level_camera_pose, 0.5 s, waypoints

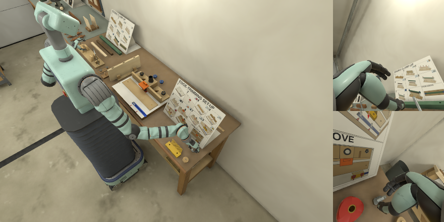R 173 1151 558, 0 100 0, 86 0 -52, 24, tips 13 21 104, 20 58 105, 6 58 105. L -697 930 1412, 51 61 61, 0 71 -70, 60, tips 12 -3 104, 18 -76 105, 4 -76 105. Base. Camera 1182, 0 80 61, 100 0 0
R543788389500600500586500448024t500500500i500500500m500500500 L326732603551561561500571430060t500500500i500500500m500500500 B500500500

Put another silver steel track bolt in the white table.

R543788390500600500586500448015t500504500i500495500m500495500 L326732603551561561500571429061m500499500
